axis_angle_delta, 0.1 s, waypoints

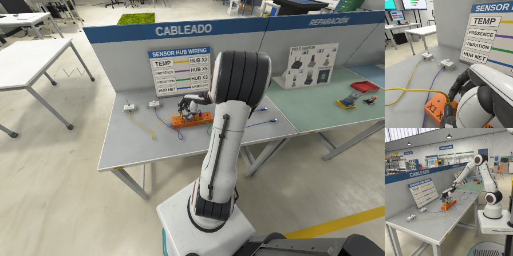R 527 -156 59, -1 59 -81, 100 0 -1, 0, tips 24 52 155, 27 81 157, 9 64 89, -14 61 80, -31 59 72. Base. Camera 5 113 658, 53 -35 -77, -55 -84 0

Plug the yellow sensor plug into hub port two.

position: 0.0 0.0 -0.2; rotation: -0.89 -0.37 -0.27 0.2; gripper: 0.1; thumb: 0.1 0.7 -0.3; index: 0.1 -0.7 -0.4; middle: 0.0 0.0 -0.1; ring: 0.0 0.0 -0.1; little: 0.1 -0.1 0.0
